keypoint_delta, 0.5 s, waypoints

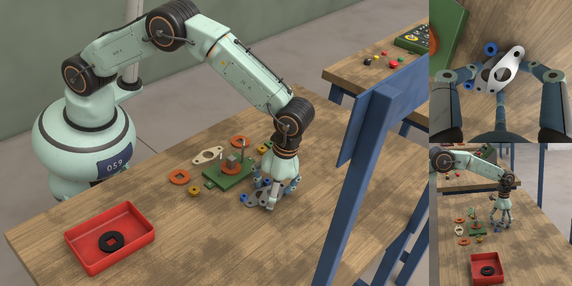R 184 772 790, -7 100 7, 74 10 -66, 72, tips 0 -43 147, 39 22 146, -38 22 146. Base. Camera 791, 3 61 79, 100 -5 0

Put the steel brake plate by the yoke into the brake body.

R474501508526510490507494482t500501500i500499500m500499501 B500500500
